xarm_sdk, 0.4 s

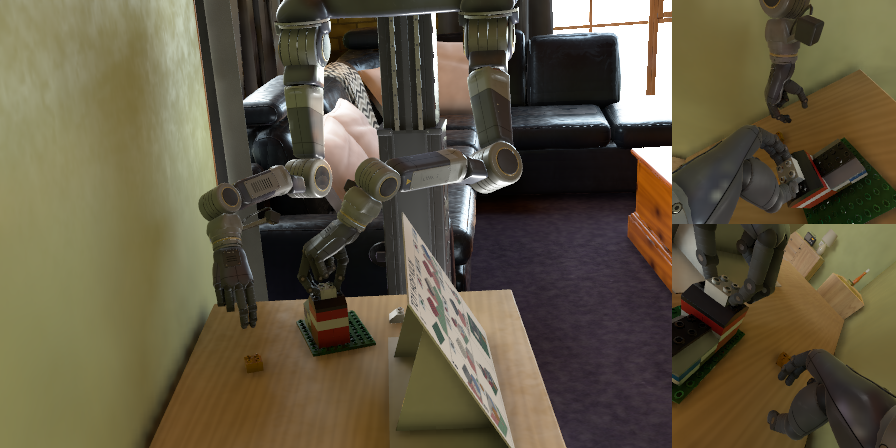R 538 -250 65, 0 0 -100, 89 45 0, 44, tips 15 17 124, 24 76 125, 7 77 125, -10 40 67, -22 39 60. L 515 -86 122, 0 -1 -100, -46 89 -1, 25, tips 15 -25 124, 23 -66 125, 7 -66 124, -10 -43 56, -22 -42 51. Base. Camera 2005 336 777, -92 -24 -32, -23 97 -8
right.set_servo_cartesian([538.1, -249.9, 65.0, 179.8, 0.0, 116.8])
right.set_gripper_position(390)
right.move_thumb(15.1, 17.4, 124.2)
right.move_index(23.6, 76.4, 125.3)
right.move_middle(6.5, 76.5, 125.3)
right.move_ring(-9.9, 40.1, 66.6)
right.move_little(-21.6, 39.1, 60.0)
left.set_servo_cartesian([515.1, -86.0, 122.5, -179.5, -0.1, -152.6])
left.set_gripper_position(224)
left.move_thumb(15.4, -25.4, 123.7)
left.move_index(23.3, -65.8, 125.0)
left.move_middle(6.8, -65.7, 124.0)
left.move_ring(-9.8, -43.1, 56.1)
left.move_little(-21.9, -41.7, 50.6)
base.move(0.0, 0.0, 0.0)

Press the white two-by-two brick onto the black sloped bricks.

right.set_servo_cartesian([539.2, -250.5, 64.2, 179.8, -0.1, 116.8])
right.set_gripper_position(391)
right.move_thumb(15.2, 17.7, 124.2)
right.move_index(24.1, 75.7, 125.3)
right.move_middle(6.7, 76.0, 125.2)
right.move_ring(-9.9, 40.4, 66.9)
right.move_little(-21.4, 39.1, 60.1)
left.set_servo_cartesian([515.1, -85.0, 119.3, -180.1, -0.2, -152.7])
left.set_gripper_position(115)
left.move_thumb(15.4, -24.9, 123.7)
left.move_index(23.3, -66.0, 125.0)
left.move_middle(6.7, -65.9, 124.2)
left.move_ring(-10.0, -42.5, 55.9)
left.move_little(-21.6, -41.7, 50.5)
base.move(0.2, -0.2, 0.0)
